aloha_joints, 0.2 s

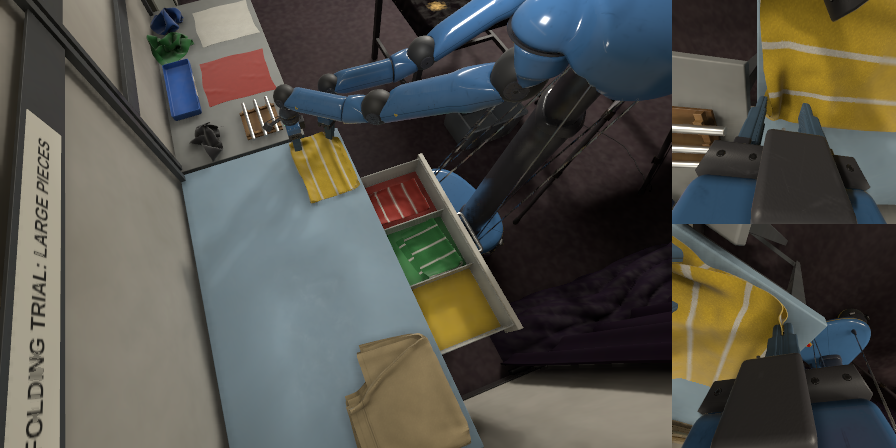R joints -33 49 36 6 -81 38, 590 141 816, -1 12 -99, -9 -99 -11, 3. L joints 1 51 35 -2 -88 -142, 691 234 833, -3 3 -100, -63 77 4, 47. Torso joints 654. Base. Camera 209 892 1826, 19 -36 -91, -92 -38 -4
[0.020, 0.886, 0.611, -0.028, -1.530, -2.471, 0.50, -0.574, 0.849, 0.624, 0.103, -1.418, 0.655, 0.03, 0.654, 0.000, 0.000, 0.000]

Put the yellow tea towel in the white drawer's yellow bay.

[0.020, 0.897, 0.570, -0.028, -1.500, -2.470, 0.50, -0.572, 0.837, 0.648, 0.110, -1.423, 0.653, 0.00, 0.654, 0.000, 0.000, 0.001]
